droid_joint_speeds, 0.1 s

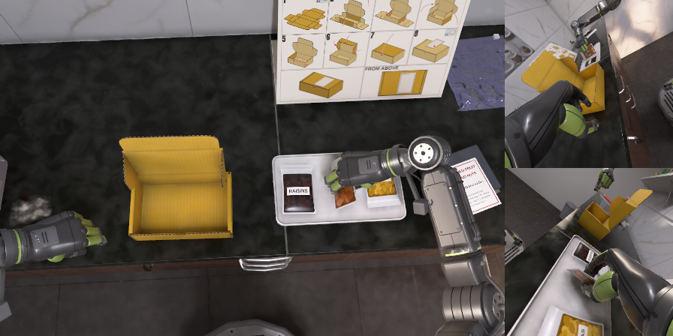R joints 47 42 -33 70 98 -87 -75, 517 -263 885, 2 17 -99, 8 98 17, 10, tips 15 35 123, 23 60 124, 7 60 123, -10 43 56, -22 42 51. L joints 99 77 -107 103 135 -53 -68, 425 275 968, 7 -20 -98, -26 94 -21, 18, tips 15 -24 124, 15 -69 125, 7 -44 74, -10 -40 67, -22 -39 59. Torso joints 419. Base. Camera 253 -22 1842, 33 -4 -94, -11 -99 1

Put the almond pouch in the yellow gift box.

[0.01, 0.00, 0.00, 0.00, 0.00, 0.00, 0.01, 1.00, 0.009, 0.009, -0.007, 0.000, 0.000, 0.000, -0.008, -0.013, 0.005, 0.000, 0.000, 0.000, 0.000, 0.000, 0.000, 0.00, 0.00, 0.00, 0.00, 0.00, 0.00, 0.00, 0.81, 0.000, 0.000, 0.000, 0.000, 0.000, 0.000, 0.000, 0.000, 0.000, 0.000, 0.000, 0.000, 0.000, 0.000, 0.000, 0.000, 0.000, 0.000, 0.00]
